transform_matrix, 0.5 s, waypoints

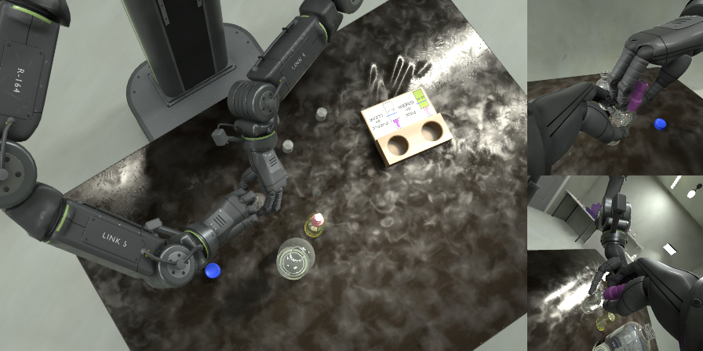R 455 -147 176, -5 43 -90, -21 88 43, 19, tips 12 21 105, 20 53 105, 6 53 106, -8 34 55, -18 33 50. L 453 -124 142, 18 -56 -81, -97 -24 -5, 31, tips 12 -17 105, 20 -60 106, 5 -60 105, -9 -36 47, -18 -35 43. Base. Camera 662 -230 1287, -20 13 -97, 54 84 0
right matrix: -0.976 -0.210 -0.052 0.455 -0.212 0.879 0.428 -0.147 -0.044 0.429 -0.902 0.176; gripper: 0.019; thumb: 0.012 0.021 0.105; index: 0.020 0.053 0.105; middle: 0.006 0.053 0.106; ring: -0.008 0.034 0.055; little: -0.018 0.033 0.050
left matrix: 0.163 -0.971 0.176 0.453 -0.792 -0.235 -0.563 -0.124 0.589 -0.048 -0.807 0.142; gripper: 0.031; thumb: 0.012 -0.017 0.105; index: 0.020 -0.060 0.106; middle: 0.005 -0.060 0.105; ring: -0.009 -0.036 0.047; little: -0.018 -0.035 0.043
base: 0.000 0.000 0.000

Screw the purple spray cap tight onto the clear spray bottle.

right matrix: -0.538 0.842 -0.048 0.454 0.749 0.503 0.432 -0.148 0.388 0.196 -0.900 0.176; gripper: 0.001; thumb: 0.016 0.052 0.092; index: 0.018 0.039 0.100; middle: 0.004 0.039 0.098; ring: -0.008 0.034 0.052; little: -0.017 0.033 0.046
left matrix: 0.236 -0.920 0.313 0.453 -0.765 -0.375 -0.523 -0.125 0.599 -0.116 -0.792 0.143; gripper: 0.016; thumb: 0.016 -0.047 0.094; index: 0.018 -0.043 0.101; middle: 0.005 -0.044 0.099; little: -0.018 -0.034 0.044
